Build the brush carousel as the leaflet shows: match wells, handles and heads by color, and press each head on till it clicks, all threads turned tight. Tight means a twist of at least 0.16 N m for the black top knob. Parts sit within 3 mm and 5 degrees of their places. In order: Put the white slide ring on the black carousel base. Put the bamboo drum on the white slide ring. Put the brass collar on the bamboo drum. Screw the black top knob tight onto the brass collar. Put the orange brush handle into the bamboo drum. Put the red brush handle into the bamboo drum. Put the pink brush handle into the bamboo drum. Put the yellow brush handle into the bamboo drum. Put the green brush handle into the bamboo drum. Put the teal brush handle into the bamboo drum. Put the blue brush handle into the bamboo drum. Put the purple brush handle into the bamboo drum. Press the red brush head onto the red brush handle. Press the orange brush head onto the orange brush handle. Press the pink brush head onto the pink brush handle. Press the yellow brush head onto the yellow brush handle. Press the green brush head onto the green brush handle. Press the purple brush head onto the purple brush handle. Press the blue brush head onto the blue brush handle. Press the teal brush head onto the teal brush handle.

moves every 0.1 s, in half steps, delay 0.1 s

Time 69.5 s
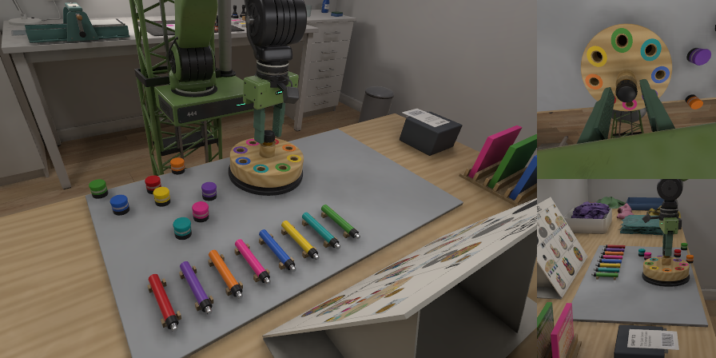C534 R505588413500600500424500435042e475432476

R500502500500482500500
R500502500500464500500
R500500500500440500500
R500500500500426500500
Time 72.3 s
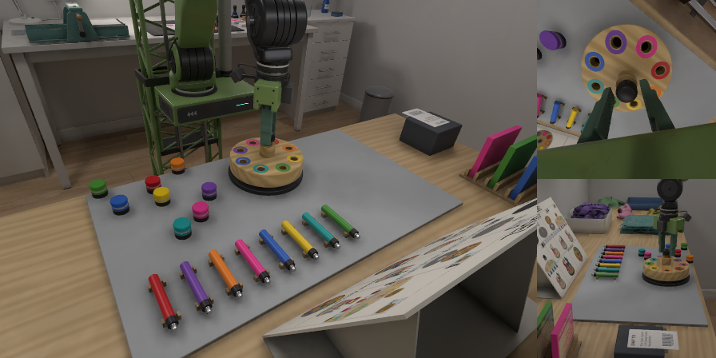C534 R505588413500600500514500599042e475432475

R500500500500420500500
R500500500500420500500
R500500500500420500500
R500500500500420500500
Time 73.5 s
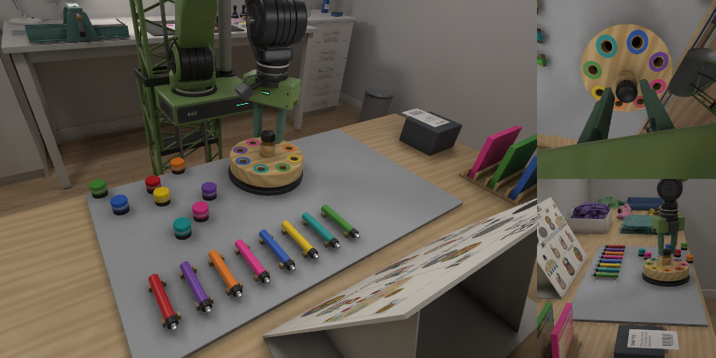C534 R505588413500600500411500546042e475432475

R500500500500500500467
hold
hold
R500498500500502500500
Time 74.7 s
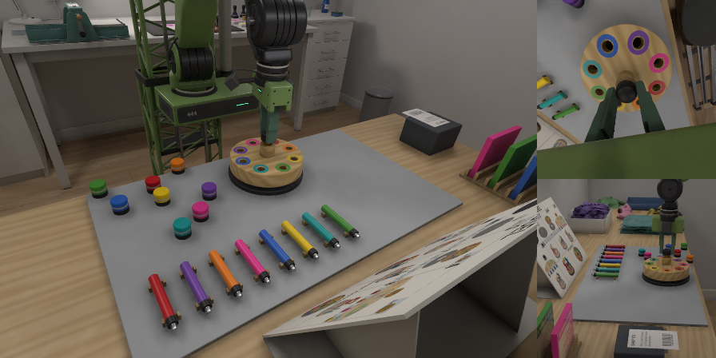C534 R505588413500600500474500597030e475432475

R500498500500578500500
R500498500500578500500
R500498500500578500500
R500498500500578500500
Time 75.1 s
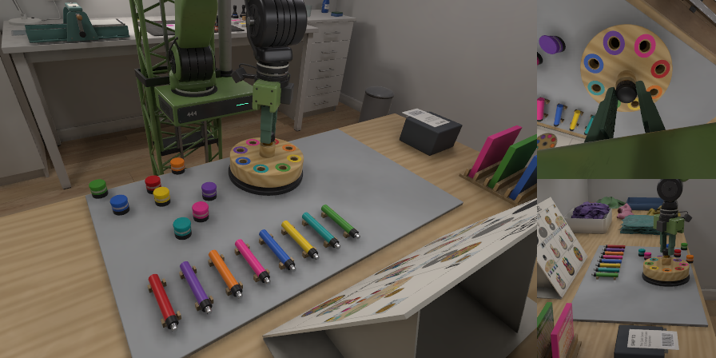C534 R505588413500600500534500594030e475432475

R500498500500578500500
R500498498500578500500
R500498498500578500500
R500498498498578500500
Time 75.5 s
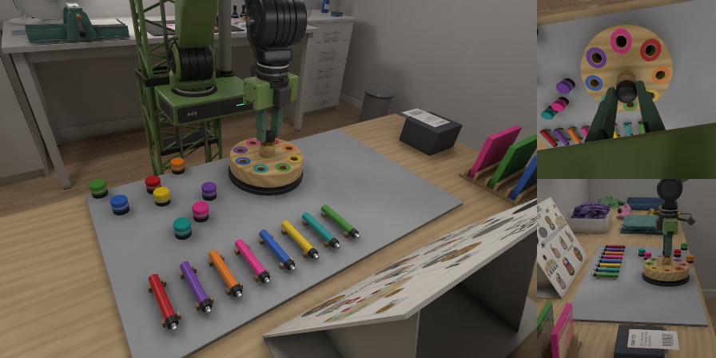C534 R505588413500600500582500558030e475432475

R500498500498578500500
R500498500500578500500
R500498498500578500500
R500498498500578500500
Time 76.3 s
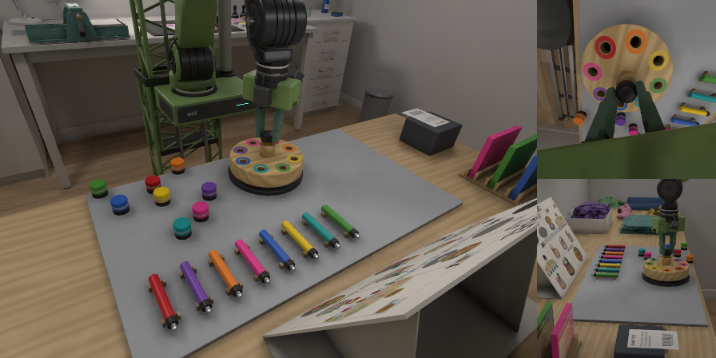C534 R505588413500600500583500444030e475432475

R500498500500578500500
R500498498500578500500
R500498498500578500500
R500498500500578500500
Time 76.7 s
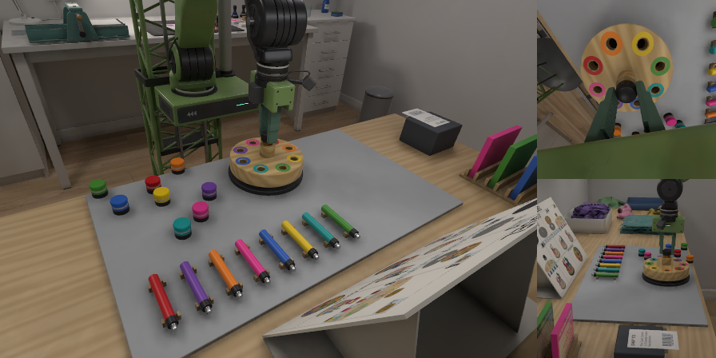C534 R505588413500600500543500410030e475432475

R500498500500578500500
R500498500500578500500
R500498500500578500500
R500498500500578500500
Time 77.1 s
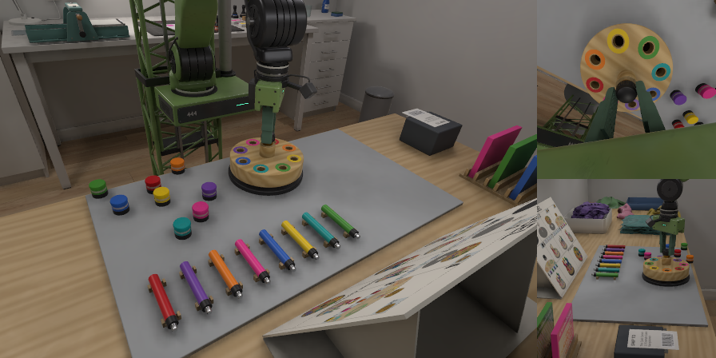C534 R505588413500600500476500403030e475432475

R500498500500578500500
R500498500500568500500
R500498500500538500500
hold
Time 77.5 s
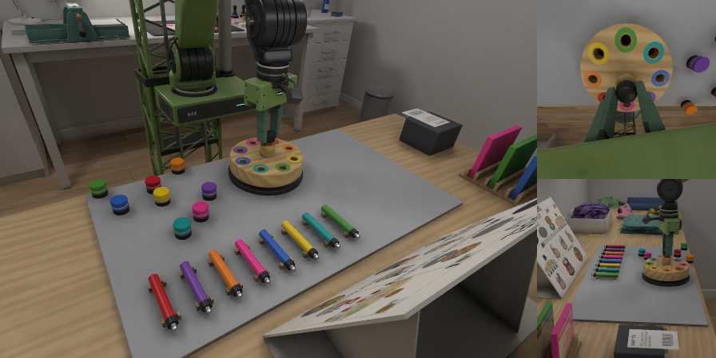C534 R505588413500600500431500428030e475432475

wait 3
R500496500
hold
hold
R500494500500500500512
hold
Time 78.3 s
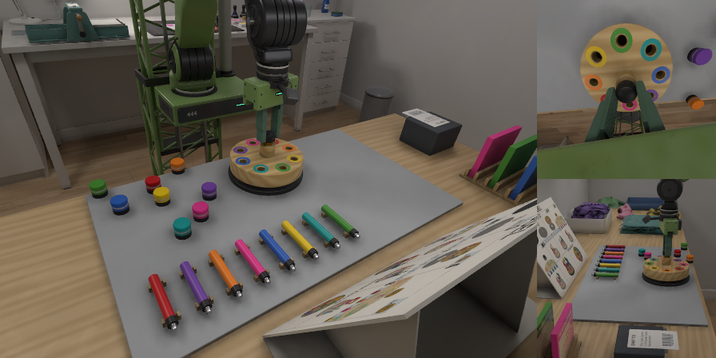C534 R505588413500600500424500435030e475432475

hold
R500502500
R500502500500496500500
R500502500500484500500
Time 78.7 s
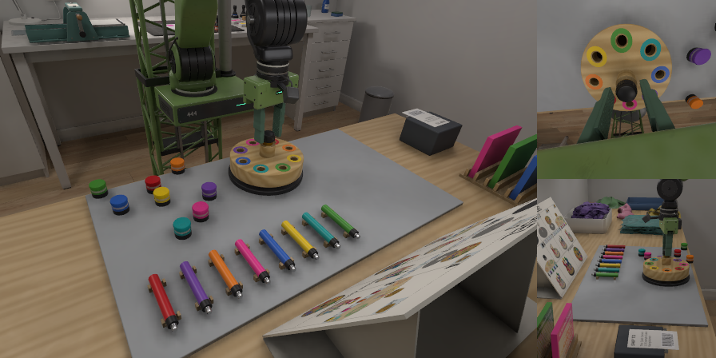C534 R505588413500600500424500435042e475432476

R500502500500466500500
R500500500500442500500
R500500500500426500500
R500500500500422500500
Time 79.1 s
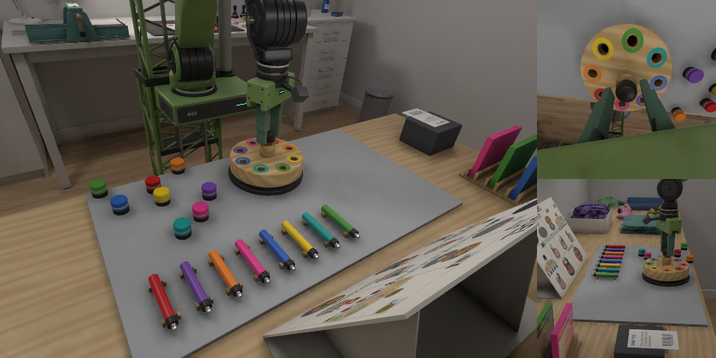C534 R505588413500600500451500413042e475432475

R500500500500420500500
R500500500500420500500
R500500500500420500500
R500500500500420500500
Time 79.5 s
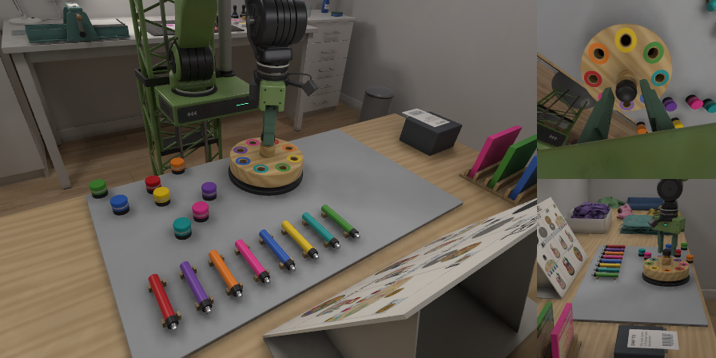C534 R505588413500600500510500401042e475432475

R500500500500420500500
R500500500500420500500
R500500500500420500500
R500500500500420500500
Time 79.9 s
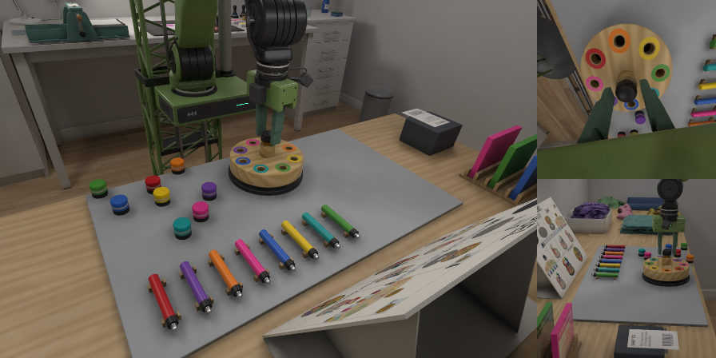C534 R505588413500600500567500425042e475432475

R500500500500420500500
R500500500500422500500
R500500500500422500500
R500500500500420500500
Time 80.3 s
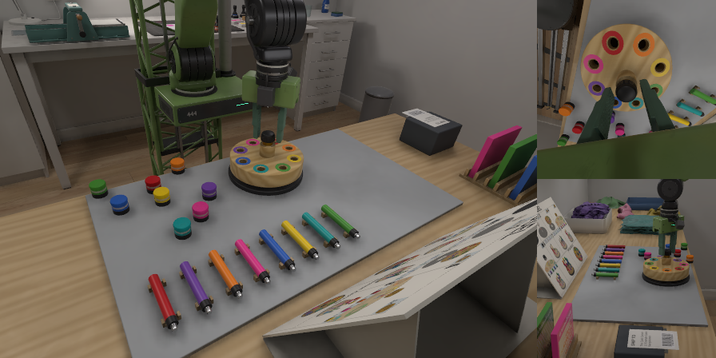C534 R505588413500600500597500478042e475432476

R500500500500420502500
R500500500500420502500
R500500500500420500500
R500500500500420500500
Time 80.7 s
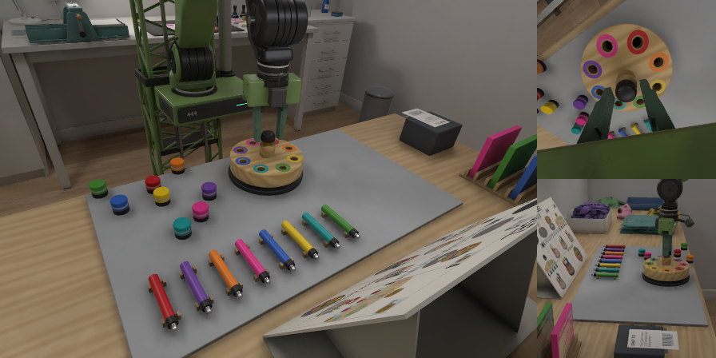C534 R505588413500600500592500539042e475432475

R500500500500420500500
R500500500500420500500
R500500500500420500500
R500500500500420500500
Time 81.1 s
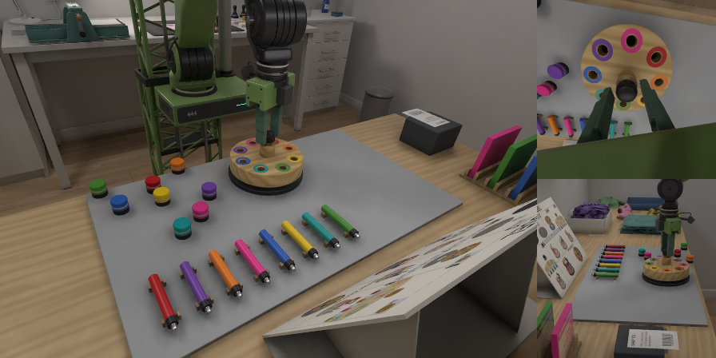C534 R505588413500600500552500585042e475432476

R500500500500420500500
R500498500500422500500
R500500500500422500500
R500500500500420500500
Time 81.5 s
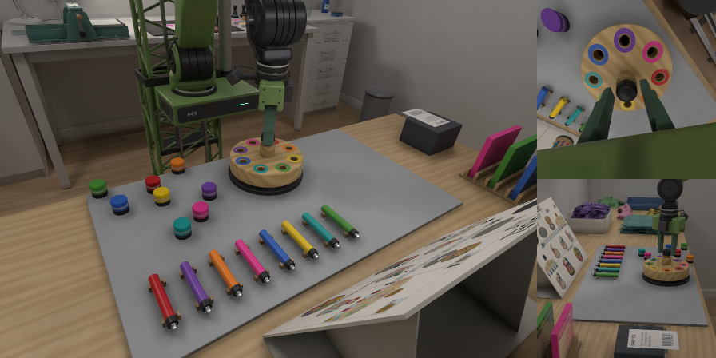C534 R505588413500600500493500600042e475432476

R500500500500420502500
R500500500500420502500
R500500500500420500500
R500500500500420500500
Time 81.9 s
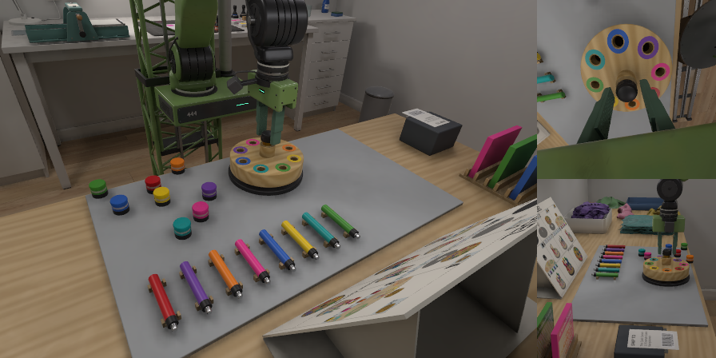C534 R505588413500600500436500577042e475432475

R500500500500430500500
R500500500500462500500
R500500500500490500500
hold
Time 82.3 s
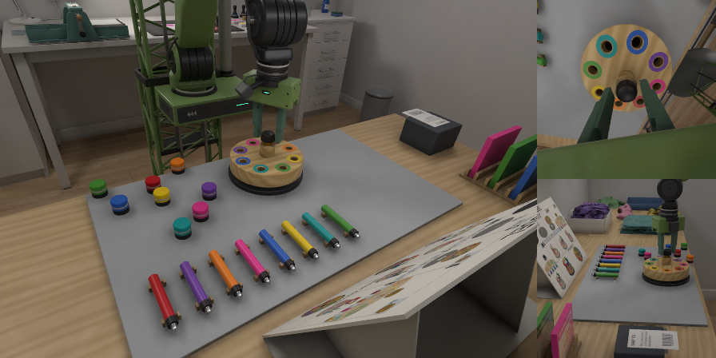C534 R505588413500600500411500545042e475432476

R500500500500500500460
R500500500500500500460
R500500500500500500460
hold
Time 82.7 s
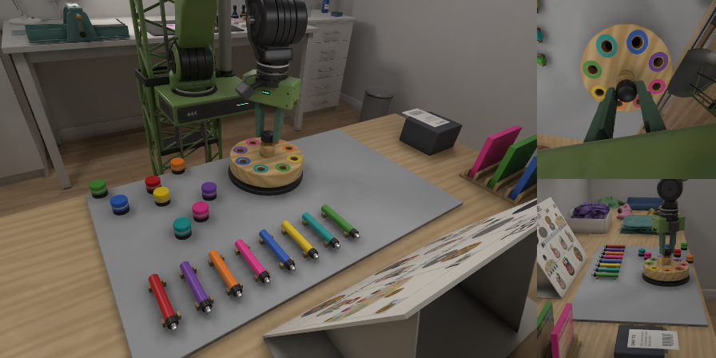C534 R505588413500600500411500545031e475432476

R500500500500502500500
R500500500500524500500
R500500500500556500500
R500500500500574500500
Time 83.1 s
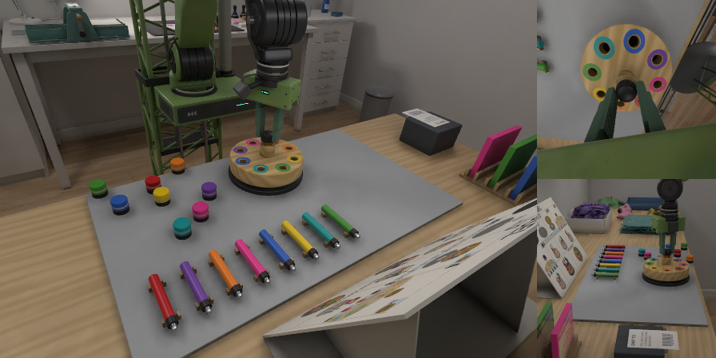C534 R505588413500600500415500552031e475432476

R500500500500578500500
R500500500500578500500
R500500500500578500500
R500500500500578500500
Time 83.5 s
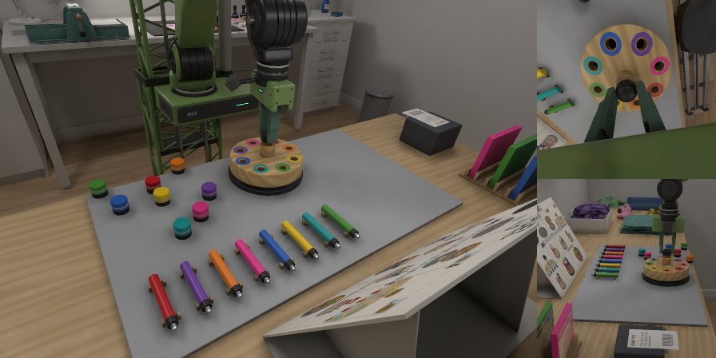C534 R505588413500600500458500591031e475432475

R500500500500578500500
R500500500500578500500
R500500500500578500500
R500500500500578500500
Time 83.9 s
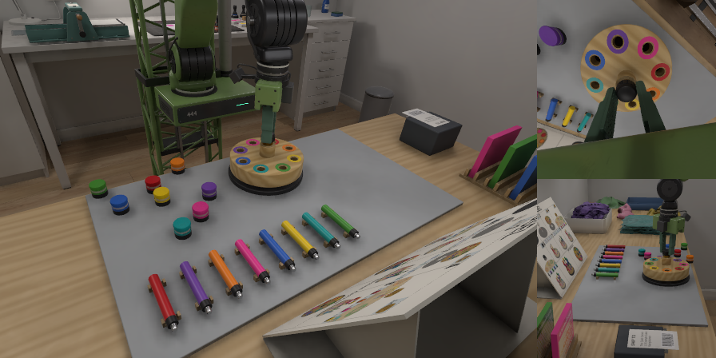C534 R505588413500600500525500597031e475432475

R500500500500578500500
R500500500498578500500
R500500500498578500500
R500500500500578500500
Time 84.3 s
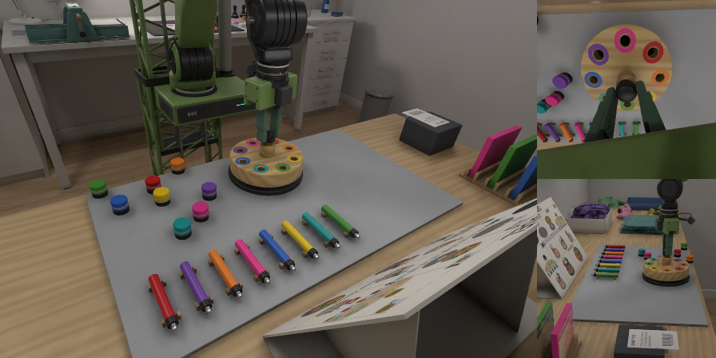C534 R505588413500600500576500566031e475432475

R500500500500578500500
R500500500500578500500
R500500500500578500500
R500500500500578500500
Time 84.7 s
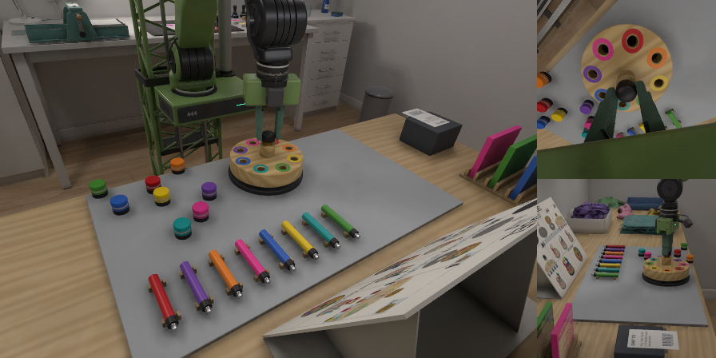C534 R505588413500600500599500511031e475432475

R500500500500578500500
R500500500500578500500
R500498500500578500500
R500498500500578500500
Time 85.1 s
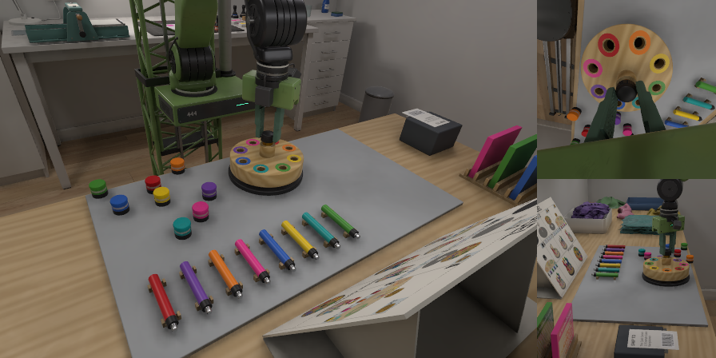C534 R505588413500600500588500452031e475432475

R500498500500578500500
R500498500500578500500
R500498500500578500500
R500498500500578500500
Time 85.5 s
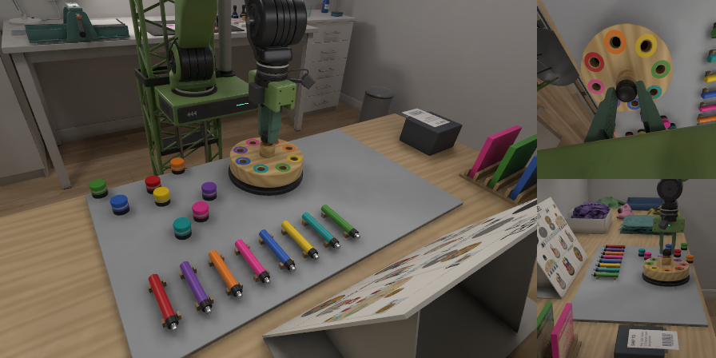C534 R505588413500600500551500414031e475432475

R500498500500578500500
R500498500500580500500
R500498500500580500500
R500500500500580500500
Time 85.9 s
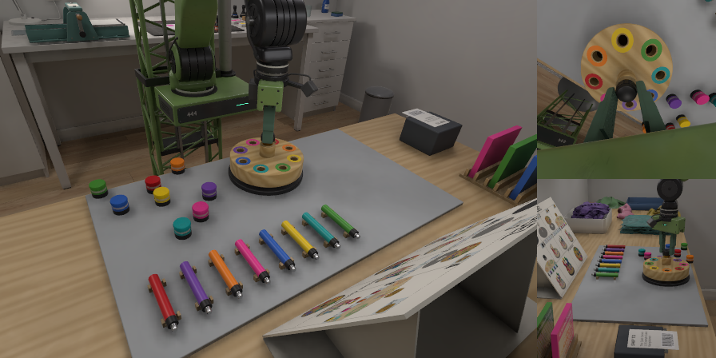C534 R505588413500600500486500401031e475432475

R500500500500580500500
R500500500500580500500
R500500500500572500500
R500500500500542500500
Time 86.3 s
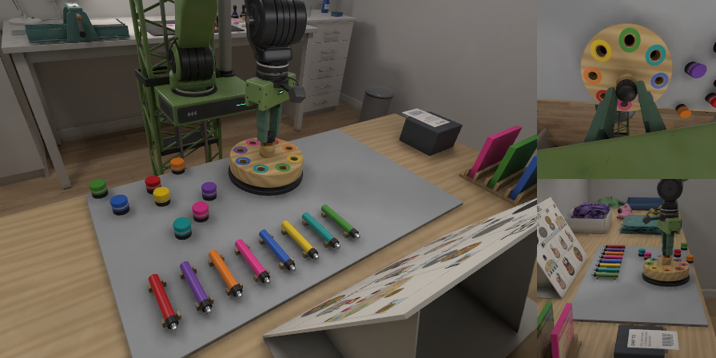C534 R505588413500600500438500422031e475432475

R500500500500514500500
hold
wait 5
R500502500500502500512
hold
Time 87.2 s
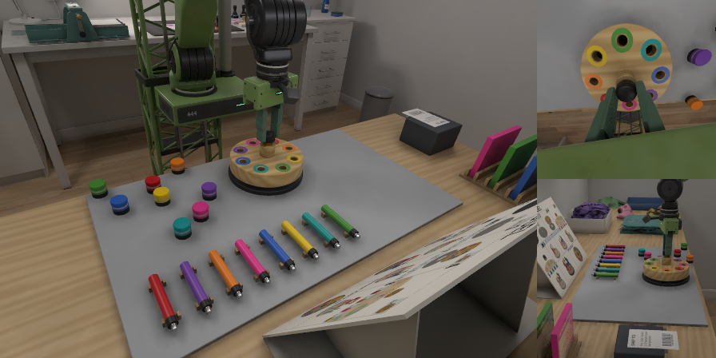C534 R505588413500600500425500434030e475432475

hold
hold
hold
hold
R500500500500486500500
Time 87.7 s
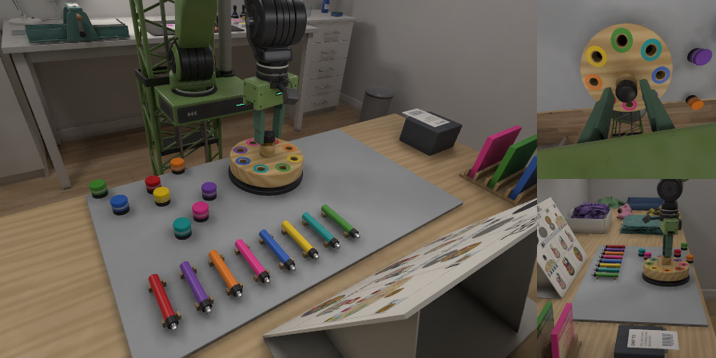C534 R505588413500600500424500435042e475432475

R500500500500468500500
R500500500500448500500
R500500500500430500500
R500500500500422500500
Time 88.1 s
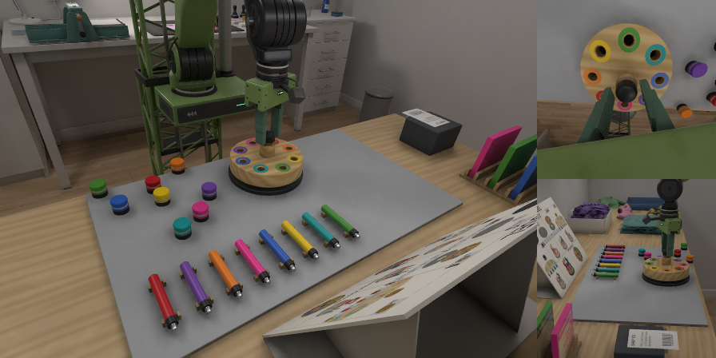C534 R505588413500600500437500423042e475432475

R500500500500420500500
R500500500500420500500
R500500500500420500500
R500500500500420500500
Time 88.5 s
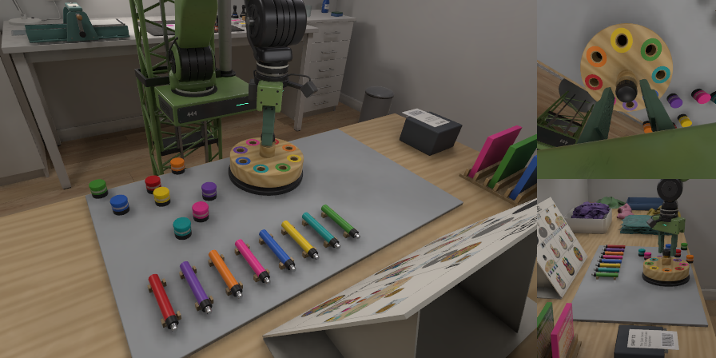C534 R505588413500600500492500400042e475432475

R500500500500420500500
R500500500500420500500
R500500500500420500500
R500500500500420500500
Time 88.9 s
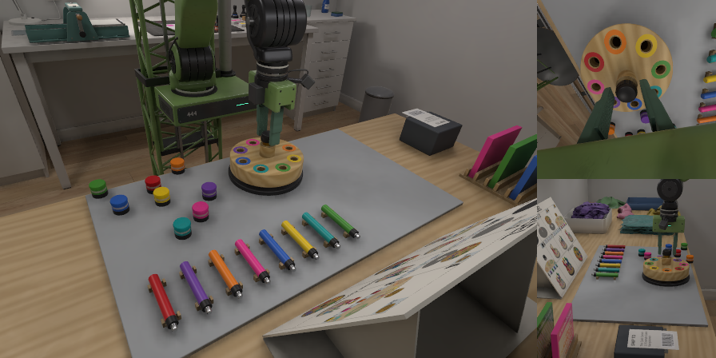C534 R505588413500600500552500414042e475432475

R500500500500426500500
R500500500500456500500
R500500500500486500500
hold
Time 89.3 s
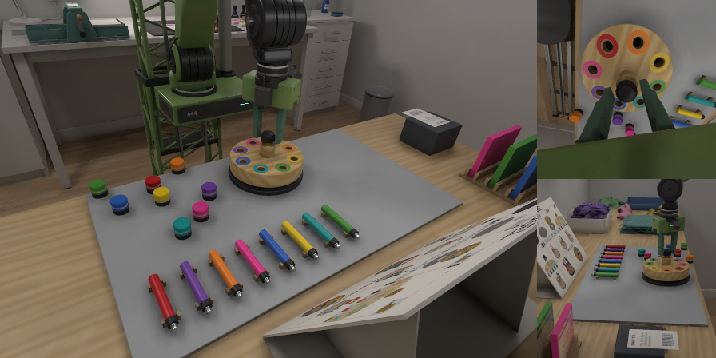C534 R505588413500600500590500457042e475432475

hold
R500500500500500500460
R500500500500500500460
R500500500500500500460
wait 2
R500500500500502500460
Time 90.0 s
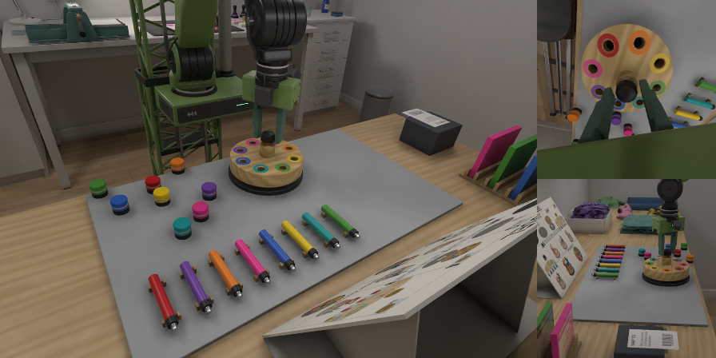C534 R505588413500600500591500458036e475432475

hold
R500500500500500500500
R500500500500506500500
R500500500500532500500
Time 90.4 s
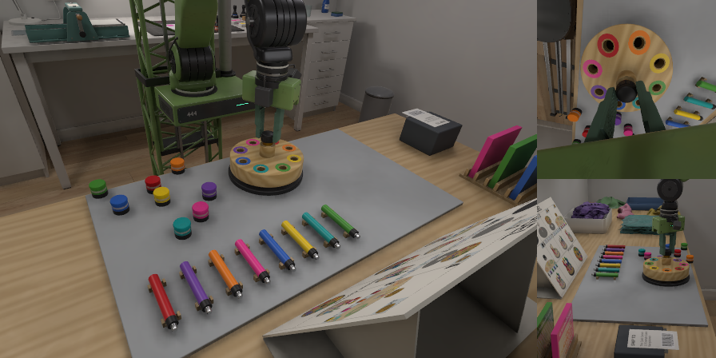C534 R505588413500600500590500457031e475432475

R500500500500560500500
R500500500500574500500
R500500500500576500500
R500500500500574500500
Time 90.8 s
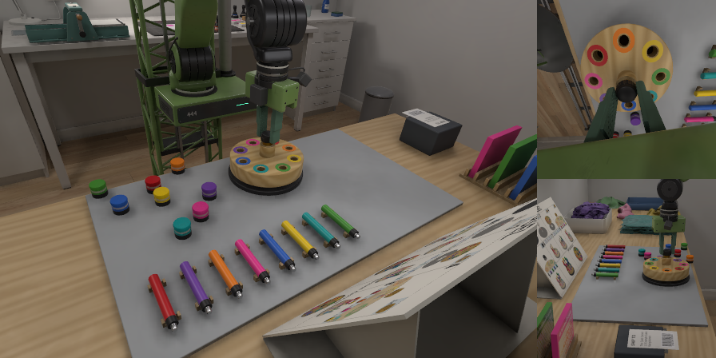C534 R505588413500600500563500423031e475432475

R500500500500576500500
R500500500500576500500
R500500500500574500500
R500500500500576500500
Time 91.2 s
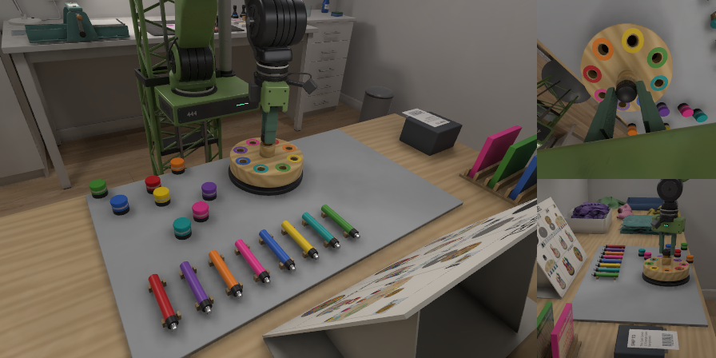C534 R505588413500600500512500401031e475432475

R500500500500576500500
R500500500500574500500
R500500500500574500500
R500500500500576500500
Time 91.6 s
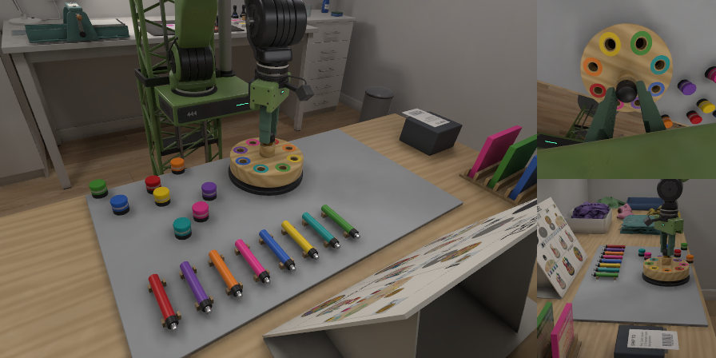C534 R505588413500600500463500407031e475432475

R500500500500572500500
R500500500500544500500
hold
hold
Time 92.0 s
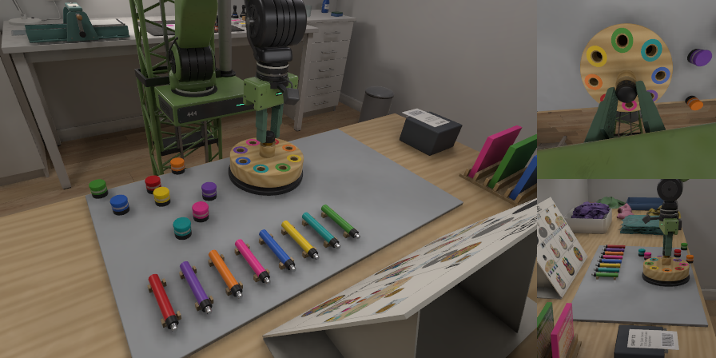C534 R505588413500600500425500434030e475432475

R500498500500504500512
hold
hold
hold
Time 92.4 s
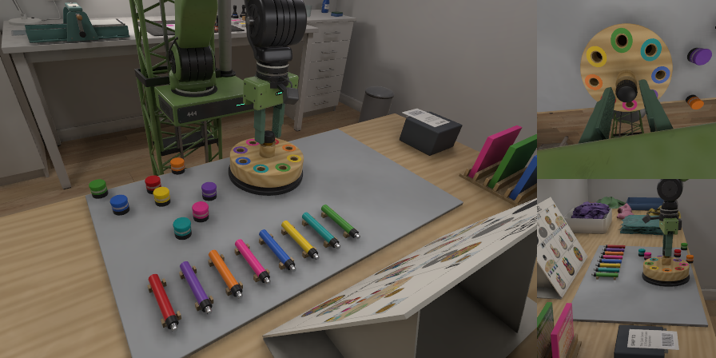C534 R505588413500600500424500435042e475432475

hold
hold
R500476500
R500454500
R500448502
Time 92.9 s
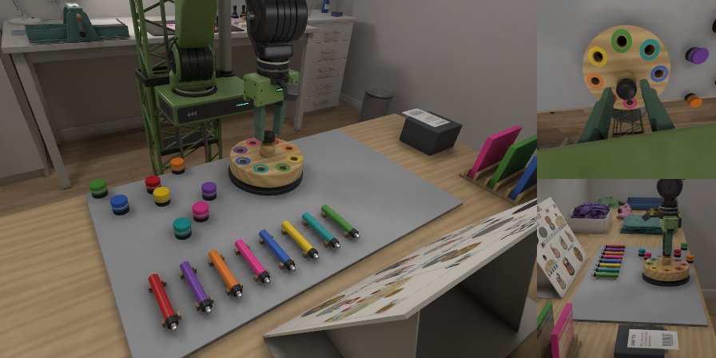C534 R505584413500600500424500435042e474431477

R502458498
R500474498
hold
hold
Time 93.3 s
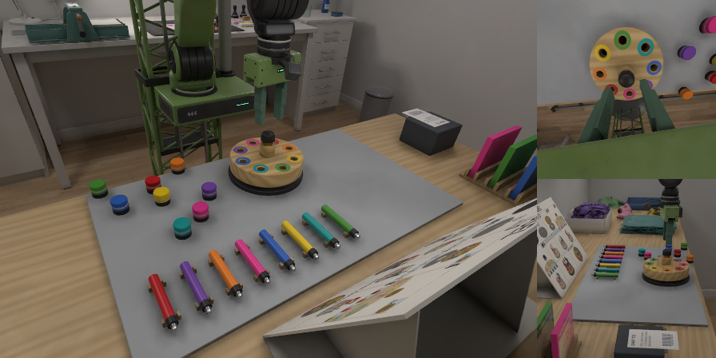C534 R505577413500600500424500435042e471428483

hold
B500501499
B500505493
B500513481
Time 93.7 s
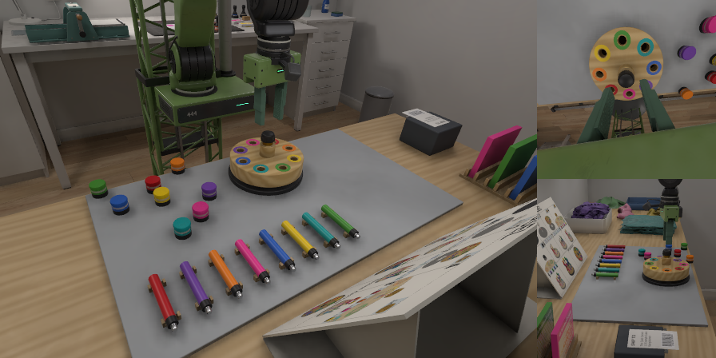C534 R505577413500600500423500436042e471428483

B500523468
B500533456
B499541445
B496546437
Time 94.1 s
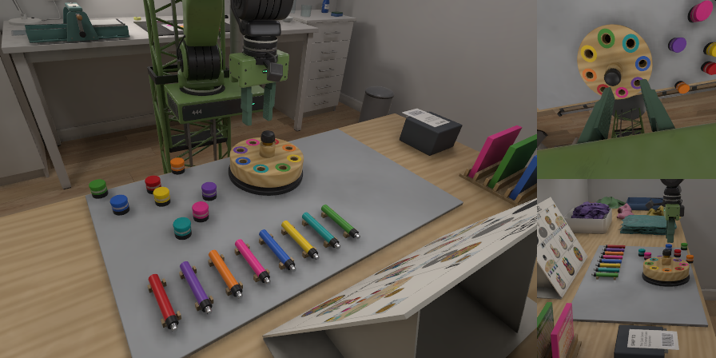C534 R499577411500600500418500443042e472428484

B493550431
B491553428
B488553428
B485550430
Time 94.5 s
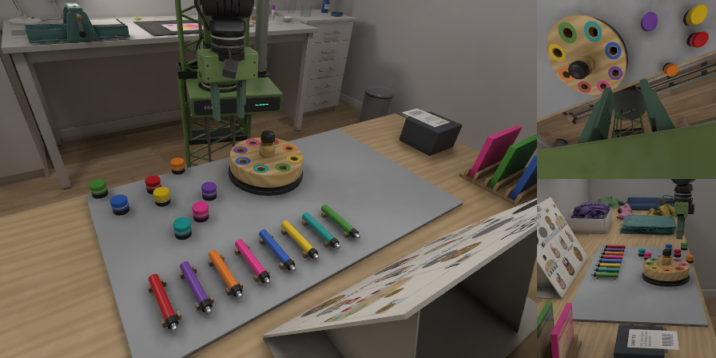C534 R481577415500600500407500464042e472428491

B484545434
B484539441
R500500500 B484532450
B487524461
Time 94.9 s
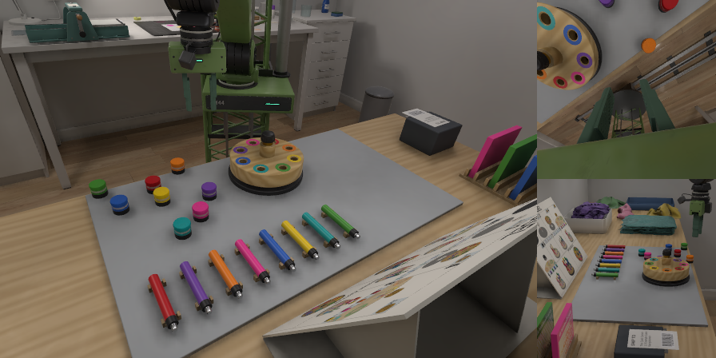C534 R465577425500600500401500483042e471428501

B491517473
B495508486
hold
hold
